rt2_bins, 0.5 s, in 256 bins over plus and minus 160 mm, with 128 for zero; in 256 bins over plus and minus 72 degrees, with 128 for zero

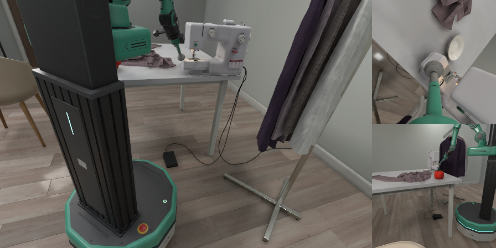R 546 35 843, 65 10 -75, 68 35 64, 40. Camera -415 -547 1119, 74 40 -54, 51 -86 7

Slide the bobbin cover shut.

0 149 70 138 154 110 145 0
